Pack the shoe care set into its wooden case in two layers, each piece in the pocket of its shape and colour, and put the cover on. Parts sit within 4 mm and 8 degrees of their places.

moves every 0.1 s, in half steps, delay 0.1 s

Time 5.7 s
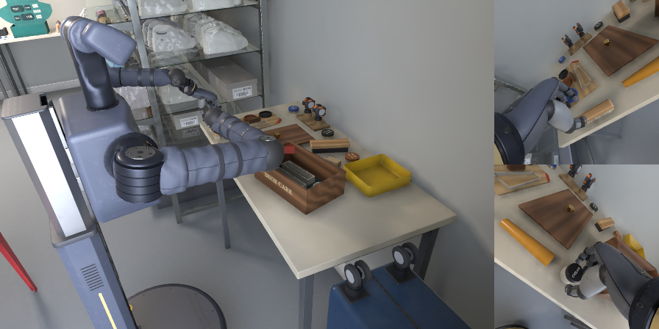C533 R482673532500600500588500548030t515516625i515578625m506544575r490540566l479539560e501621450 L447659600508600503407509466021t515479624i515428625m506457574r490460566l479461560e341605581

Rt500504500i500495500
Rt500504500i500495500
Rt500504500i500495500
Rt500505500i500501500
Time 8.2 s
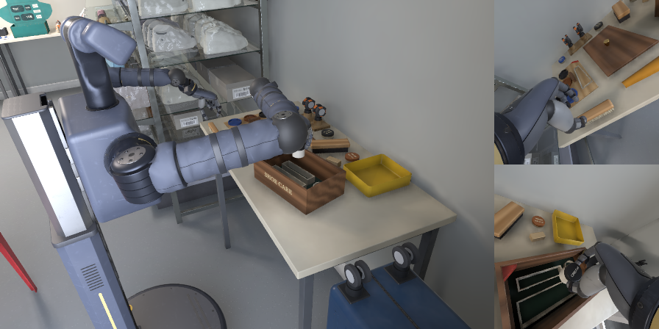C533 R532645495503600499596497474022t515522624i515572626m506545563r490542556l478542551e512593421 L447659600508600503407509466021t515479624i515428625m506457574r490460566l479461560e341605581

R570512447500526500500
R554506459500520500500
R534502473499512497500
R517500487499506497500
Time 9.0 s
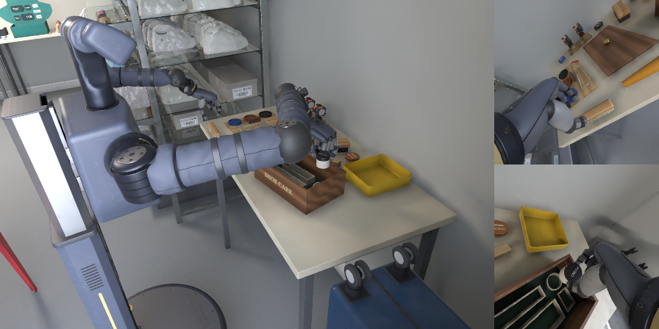C533 R545647485503600498591496458022t515522624i515572626m506545563r490542556l478542551e513595416 L447659600508600503407509466021t515479624i515428625m506457574r490460566l479461560e341605581

R494558498500500494500
R494568498
R498562499
R500546500
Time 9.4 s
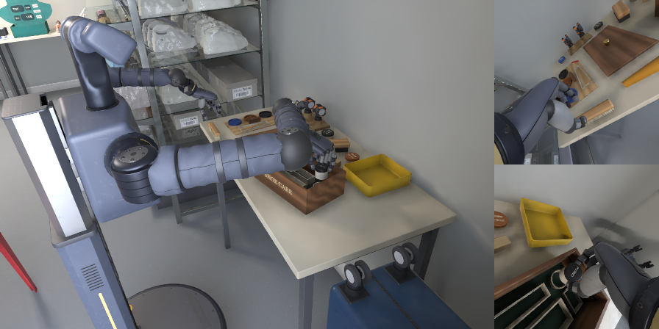C533 R545660485506600498591494459022t515522624i515572626m506545563r490542556l478542551e513601417 L447659600508600503407509466021t515479624i515428625m506457574r490460566l479461560e341605581

R498530499
R498520499
R500520500
R500520500
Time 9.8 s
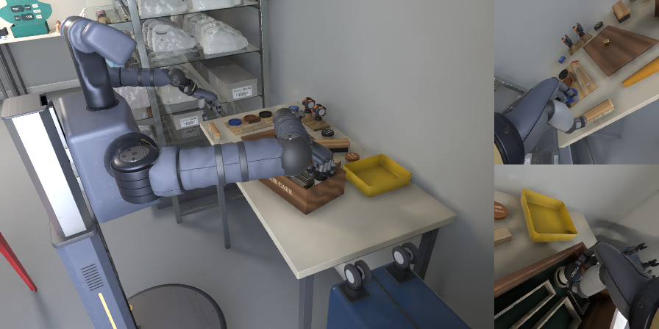C533 R545666485506600498591494458022t515522624i515572626m506545563r490542556l478542551e514604417 L447659600508600503407509466021t515479624i515428625m506457574r490460566l479461560e341605581

R500518500
R500512500
R500508500
R498506499
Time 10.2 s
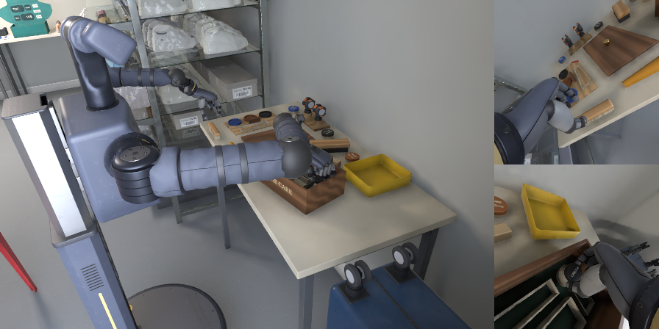C533 R545669485506600498591494458022t515522624i515572626m506545563r490542556l478542551e513606418 L447659600508600503407509466021t515479624i515428625m506457574r490460566l479461560e341605581

R498506499
hold
R500500500
hold
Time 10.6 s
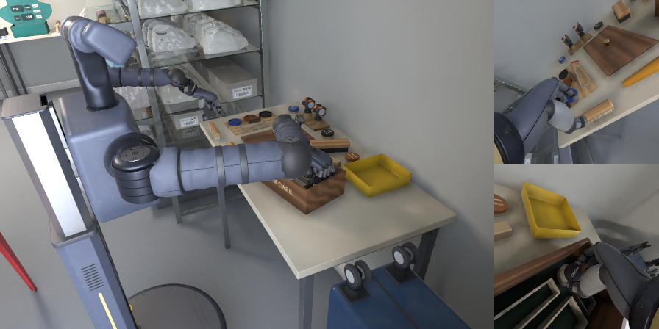C533 R545670485506600498591494458022t515522624i515572626m506545563r490542556l478542551e513606418 L447659600508600503407509466021t515479624i515428625m506457574r490460566l479461560e341605581

hold
Rt501509498i501490498
Rt500499500i500499500
Rt500499500i500502500
Rt500498500i500503500
Rt500497500i500504500
Rt500496500i500504500m500499503r500499502l500499501
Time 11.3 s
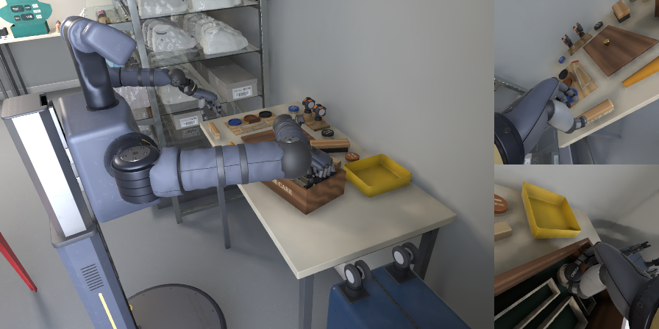C533 R545670485506600498591494458026t515519624i515576626m506545563r490542556l478542551e513606418 L447659600508600503407509466021t515479624i515428625m506457574r490460566l479461560e341605581

Rm500500506r500497503l501498505
Ri500501500m500500506r500499506l500498503
Rm500500506r500499504l501498505
Rm500499505r500500503l500500503
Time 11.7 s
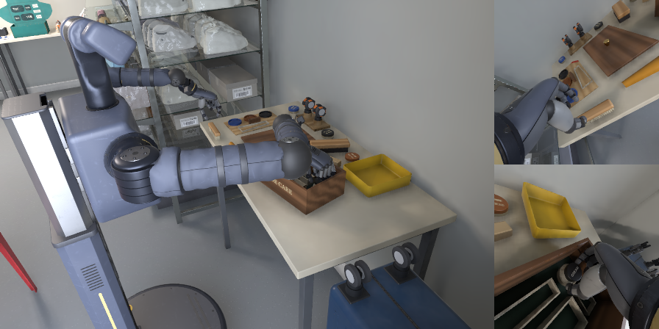C533 R545670485506600498591494458030t515516624i515578626m506544569r490540560l478540554e513606418 L447659600508600503407509466021t515479624i515428625m506457574r490460566l479461560e341605581

Rm500499504r500500502l500501503
Rm500500503r500500502l500500502
Rr500500502
R500492500r500500502 L500516500
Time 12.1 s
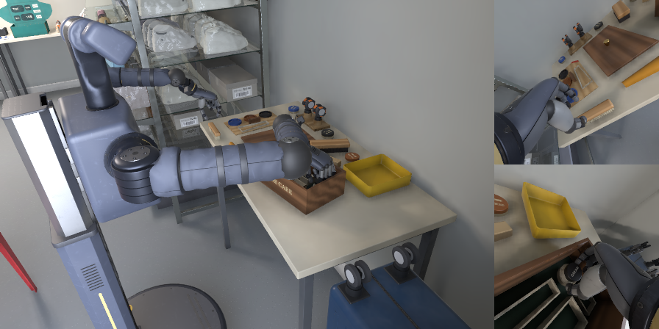C533 R545670485506600498591494458030t515516624i515578626m506544574r490540564l478540558e513606418 L447659600508600503407509466021t515479624i515428625m506457574r490460566l479461560e341605581

R500476500r500500502l501500501 L500546500
R503454499r500500502l501500501 L500560500
R508434496501500503500 L500556500
R520424490l500499501 L501538498
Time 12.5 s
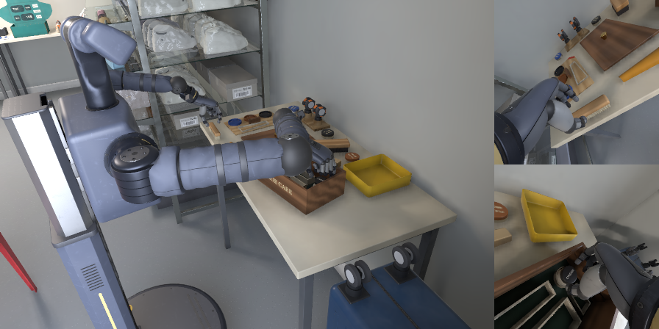C533 R545661485505600499591495459030t515516624i515578626m506544574r490540566l479540559e514601416 L447670600508600503407509466021t515479624i515428625m506457574r490460566l479461560e343606582

R540426480501502503500 L501522498
R560438471501502504500 L500510500
R575456466501500504500
R581474464
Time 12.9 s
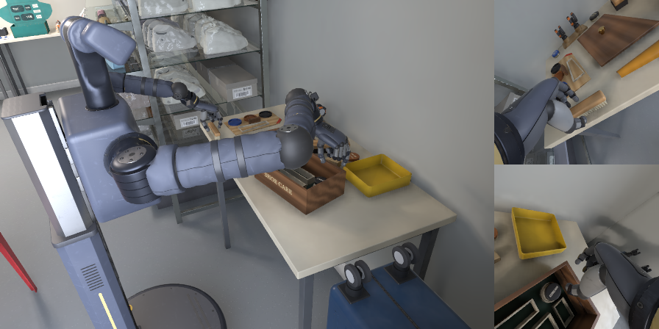C533 R557647479502600499591498458030t515516624i515578626m506544574r490540566l478539560e513595412 L447673600508600503407509466021t515479624i515428625m506457574r490460566l479461560e343607582

R587486461501500503500
R577494464501500503500
R560500471
R537502483500500500500
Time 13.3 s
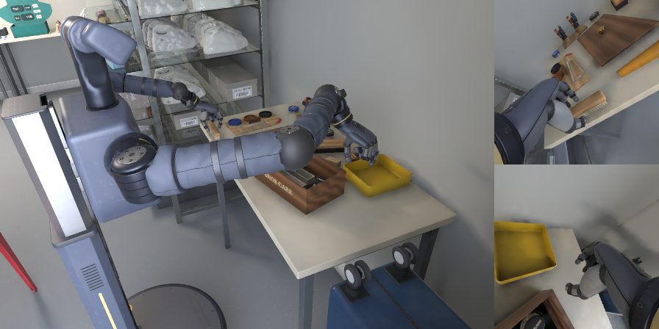C533 R574646472500600500591500458030t515516624i515578626m506544574r490540566l478539560e513595410 L447673600508600503407509466021t515479624i515428625m506457574r490460566l479461560e343607582

R518500491
R507500498
hold
hold
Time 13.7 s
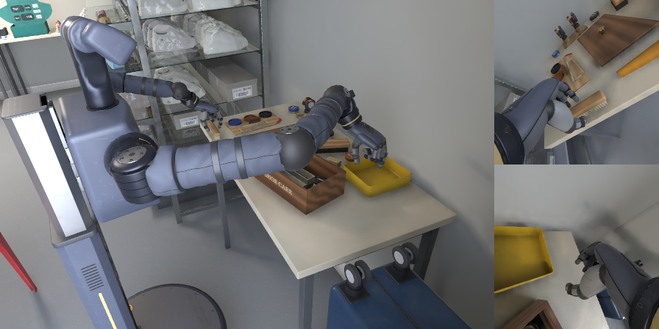C533 R576646471500600500591500458030t515516624i515578626m506544574r490540566l478539560e514596411 L447673600508600503407509466021t515479624i515428625m506457574r490460566l479461560e343607582

hold
Lt500495500i500504500
hold
Lt500495500
Lt500496500i500504500
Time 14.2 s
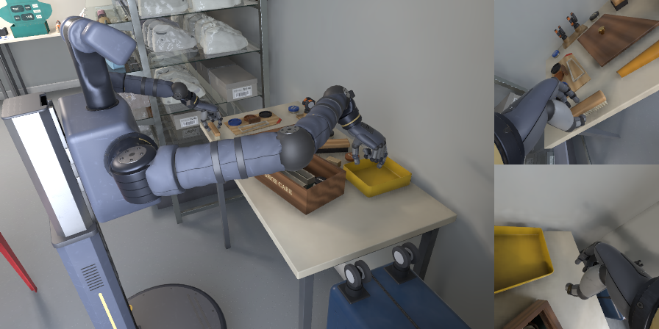C533 R576646471500600500591500458030t515516624i515578626m506544574r490540566l478539560e514596411 L447673600508600503407509466015t515474624i515431625m506457574r490460566l479461560e343607582

Lt500496500
Lt500496500i500504500
Lt500496500i500504500
Lt500501500i499500500
Lt500496499i500505499m500500499r500500499l500500499
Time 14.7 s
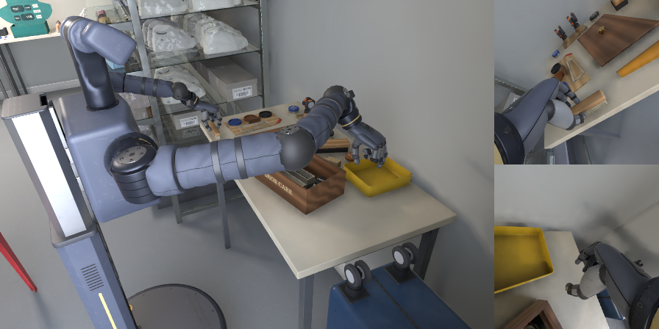C533 R576646471500600500591500458030t515516624i515578626m506544574r490540566l478539560e513596411 L447673600508600503407509466010t515471625i515434626m506457574r490460566l479461560e343607582

Lt501491497i501509497m500500497r500500497l500500497
Lt501487496i502512496
Li502511497m500500497r500500497l501500497
L504490495t501488497i502511497m500500497r500500497l501499497
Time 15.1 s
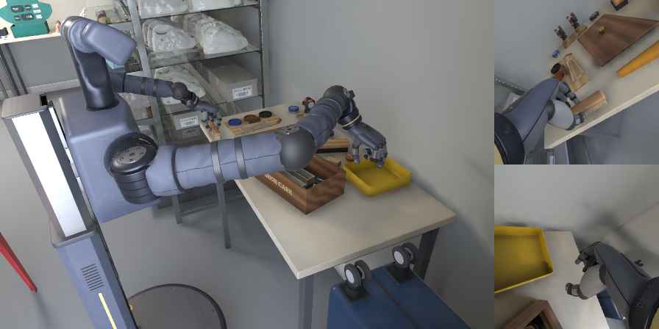C533 R576646471500600500591500458030t515516624i515578626m506544574r490540566l478539560e513596411 L447673600508600503407509466009t515470624i515436625m506457572r490460563l479461557e343607582

L508476488m500500497
L521462475500498500500m500500497r500500497l500500498
L538454456500496500500m500500497r500500497l500500498
L554452440500494500500
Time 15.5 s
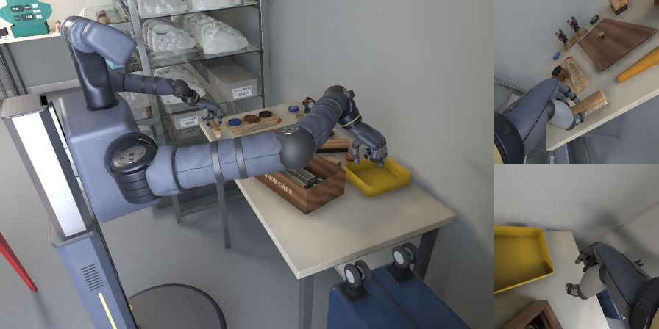C533 R576646471500600500591499458030t515516624i515578626m506544574r490540566l478539560e514596411 L451667596508600503407509465008t515469624i516435625m506456568r490460560l479460554e346609583

L561456430500494500500m500500497r500499498l500499498
L565460425500494500500e572532519
L566464423501494498500
L568468421501494498500m500499498r499499499l500499499
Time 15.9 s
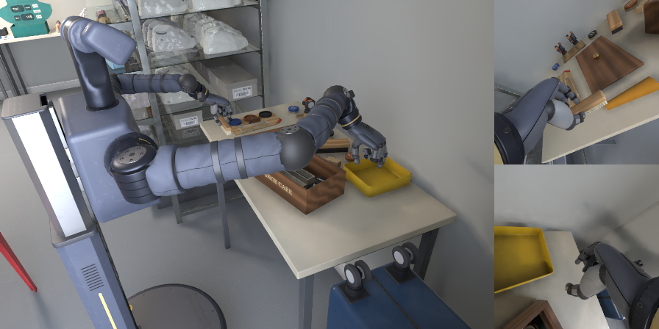C533 R576646471500600500591499458030t515516624i515578626m506544574r490540566l478539560e514595411 L464658581508600504409509460008t515469624i516435625m506456565r490459558l479459552e361616587

L569470419500494500500
L569472419500494500500
L569476419500494500500m500499499r500499499
L569478419501494498500e618514482
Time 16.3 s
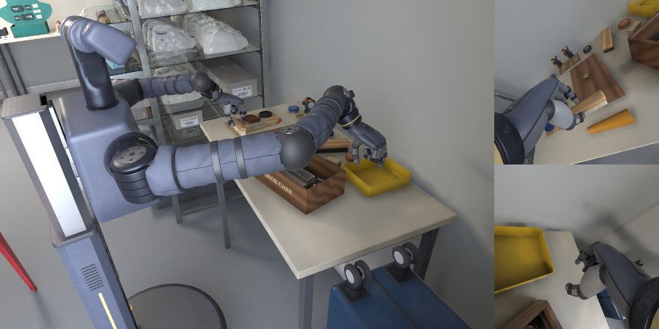C533 R576646471500600500591499458030t515516624i515578626m506544574r490540566l478539560e514596411 L480652563509600504411510456009t515469624i516435625m506455563r490459557l478459552e386623587

L569478419501492498500e618506474
L569480419501492498500e614504466
L569482418500494500500e614502455
L569484418500494500500e607498449
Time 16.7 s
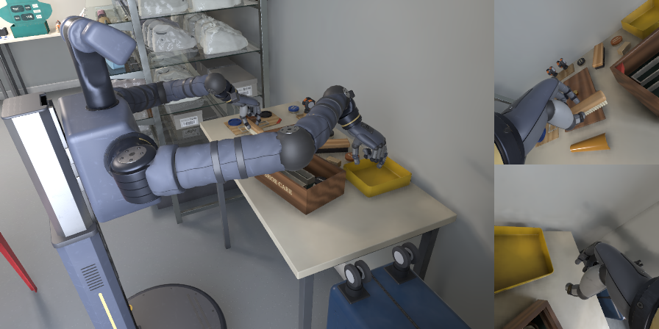C533 R576646471500600500591499458030t515516624i515578626m506544574r490540566l478539560e514596411 L495647546509599505413511451009t515469624i516435625m506455562r490458556l478459551e411624579

L569488418501494498500e602494441
L571490418501494498500e592492438
L571494418501494498500
L569498418501494498500
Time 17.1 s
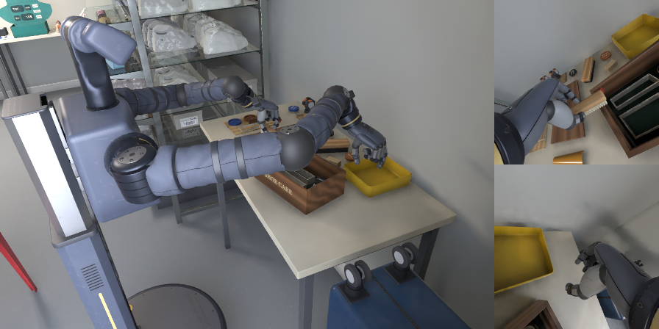C533 R576646471500600500591499458030t515516624i515578626m506544574r490540566l478539560e514596411 L511645528509599505416511447009t515469624i516435625m506455562r490458556l478459551e433623565

L569502418501494498500
L562506428501494498500
L545508445501496498500
L528506465501498498500e525490464
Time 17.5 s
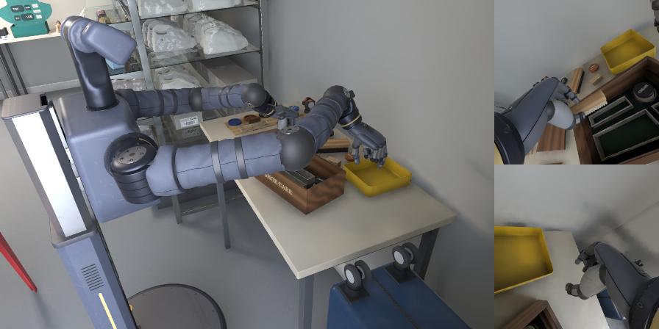C533 R576646471500600500591500458030t515516624i515578626m506544574r490540566l478539560e513596411 L525646511509599506418511443009t515469624i516435625m506455562r490458556l478459551e446622549

L514502484
L506502496
hold
L500500500
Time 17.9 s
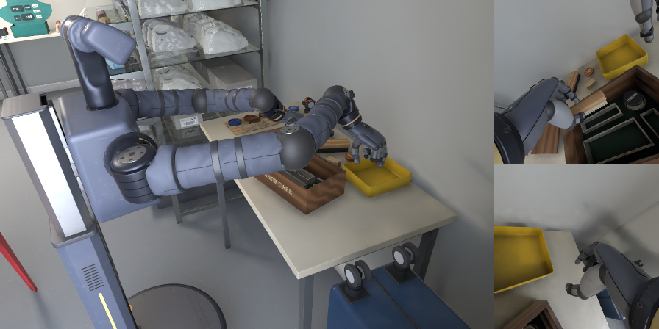C533 R576646471500600500591500458030t515516624i515578626m506544574r490540566l478539560e514595411 L528647508510599507419512443009t515469624i516435625m506455562r490458556l478459551e448620547

hold
hold
L497530501501496503500
L497560501501496504500
L500566500501498504500
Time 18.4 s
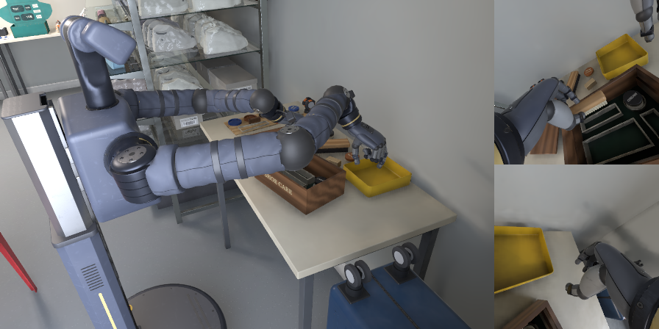C533 R576646471500600500591500458030t515516624i515578626m506544574r490540566l478539560e514595411 L528651508508599507420511442009t515469624i516435625m506455562r490458556l478459551e447624546

L500556500
L500540500
L500526500
L499520502
